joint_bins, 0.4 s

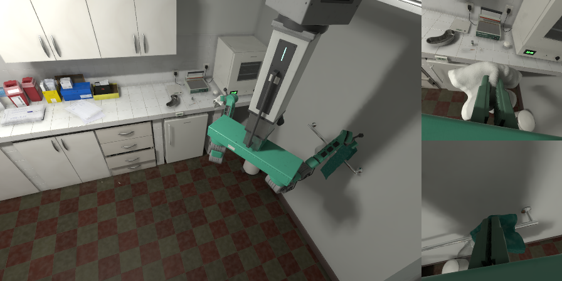R joints 21 46 54 30 18 -91 -144, 708 -548 457, 70 -43 -57, -53 -85 0, 3. L joints 24 4 68 72 121 110 -20, 514 573 396, 51 67 -55, 79 -61 0, 9. Torso joints 411. Base. Camera -924 -247 1512, 59 36 -72, 62 -78 12

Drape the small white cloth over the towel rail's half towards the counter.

132 187 63 91 116 175 109 0 117 168 117 99 165 117 111 11 128 128 128 128
